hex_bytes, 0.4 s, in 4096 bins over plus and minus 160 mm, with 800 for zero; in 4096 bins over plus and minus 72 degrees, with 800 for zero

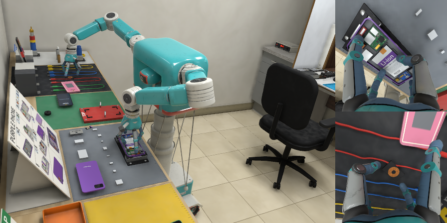R -549 703 1766, -1 100 -8, -100 0 10, 62, tips 0 -38 123, 92 0 112, 0 38 123, -92 0 112. L -85 700 1040, 0 100 0, -91 0 -42, 36, tips 0 24 122, 77 0 122, 0 -26 122, -76 0 121. Base. Camera 740, 5 46 89, 99 -11 0

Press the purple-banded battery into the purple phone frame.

80080080080080080081A8008008008008008008008008008008008007F680E76E8008008007A38008EB8208B48007808006F882C72E800773800800800
